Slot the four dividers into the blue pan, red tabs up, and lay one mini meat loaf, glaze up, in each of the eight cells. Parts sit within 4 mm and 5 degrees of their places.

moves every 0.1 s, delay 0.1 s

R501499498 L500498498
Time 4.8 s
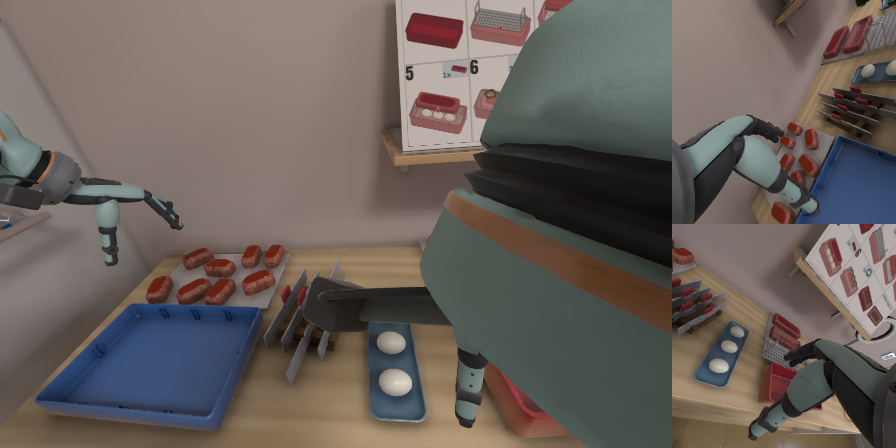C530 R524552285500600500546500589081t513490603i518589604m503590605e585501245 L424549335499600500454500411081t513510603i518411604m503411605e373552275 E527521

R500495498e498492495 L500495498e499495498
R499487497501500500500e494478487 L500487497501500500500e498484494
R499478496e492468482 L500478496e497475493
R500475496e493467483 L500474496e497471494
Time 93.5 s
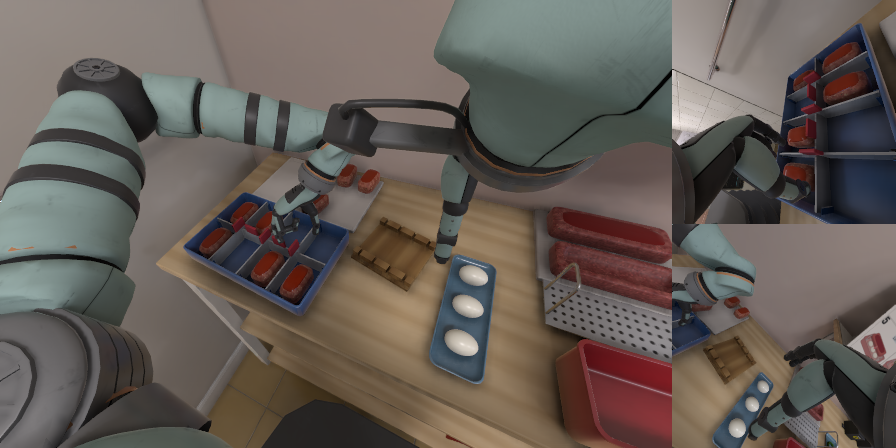C548 R526548296500600499544500590081t513490603i518589604m503590605e584489247 L476597335505599484595501531038t512495604i513427605m505464562e432530330 E526541

L503498520505465503500
L503498520505465504500
L503499521504465504500
L504499521503465504500
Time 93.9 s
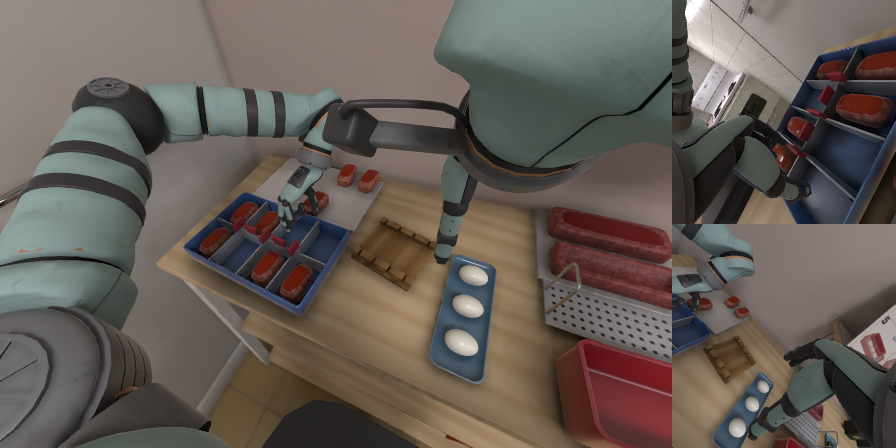C548 R526548296500600499544500590081t513490603i518589604m503590605e584489247 L478597347505600495559501580038t512495604i513427605m505464562e431537331 E526541

L504498521503465504500e502519503
L504498521503465505500e502518502
L503499521502464505500
L504500521501465505500
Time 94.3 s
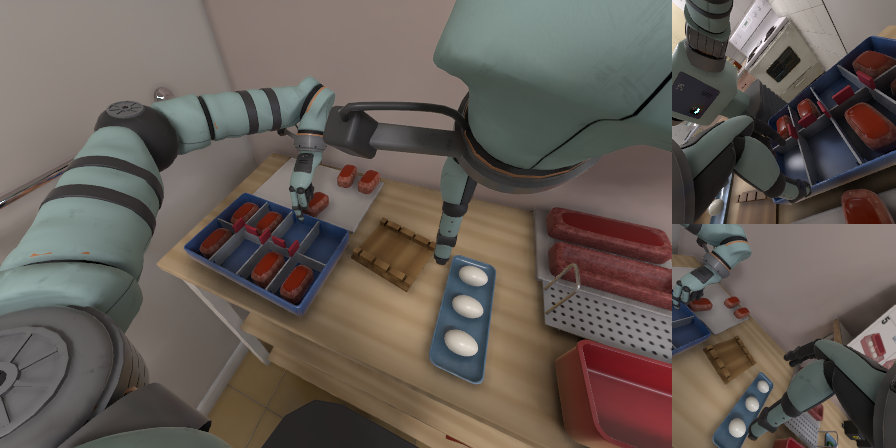C548 R526548296500600499544500590081t513490603i518589604m503590605e584489247 L479598356500600499516501599038t512495604i513427605m505463563e432543332 E526541

L504500521500465505500
L504501521499465505500
L504503521499465505500
L503506521499466505500
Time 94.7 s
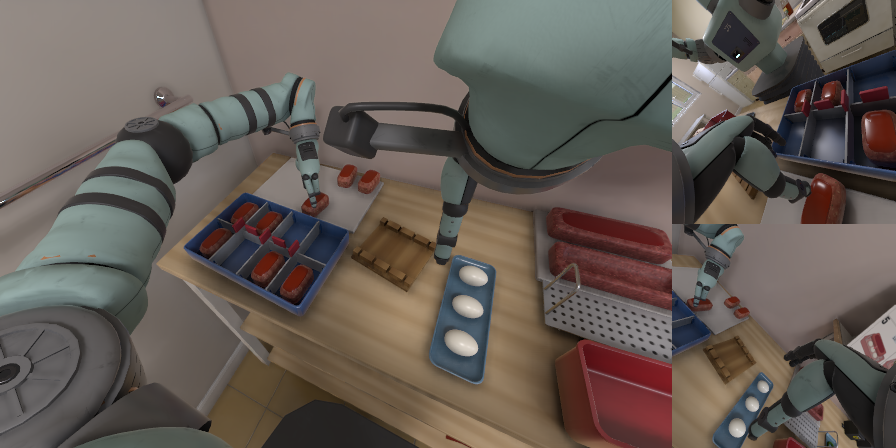C548 R526548296500600499544500590081t513490603i518589604m503590605e584489247 L480599366494600496462501593038t512495604i513427605m505463563e434548333 E526541

L503509519499469504500
L502514514499476503500
L502516510499482502500
L501513505500490501500
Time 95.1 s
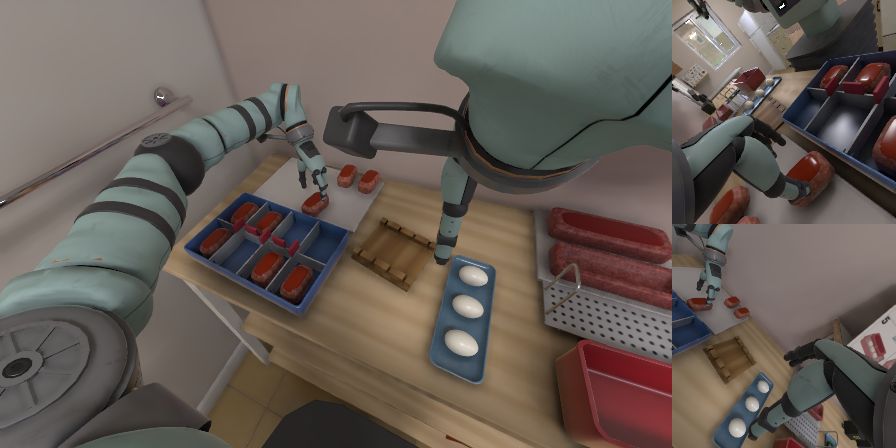C548 R526548296500600499544500590081t513490603i518589604m503590605e584489247 L481604374491599490427500569038t512495604i513427605m505463563e436554333 E526541

L501508500
hold
L501499498500500500500
hold
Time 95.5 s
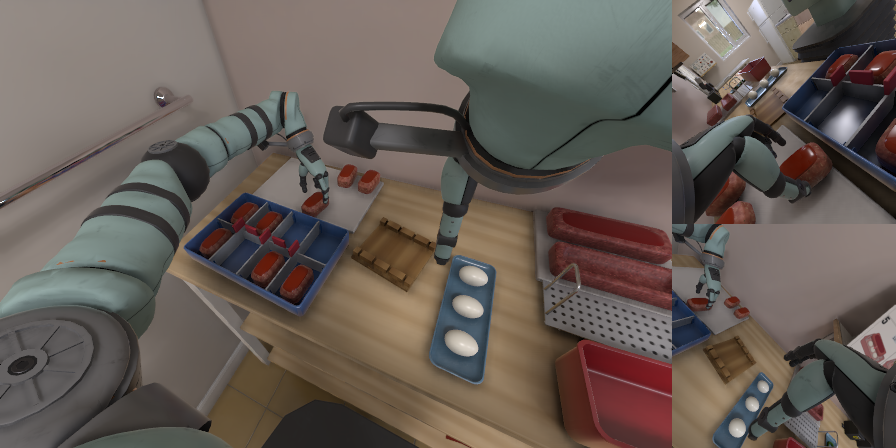C548 R526548296500600499544500590081t513490603i518589604m503590605e584489247 L481608375491599489423500564038t512495604i513427605m505463563e437557333 E526541

hold
L499508498501500500500t500497500i500502500
L499517498t500491500i500508500
L500514498t500488500i500512500
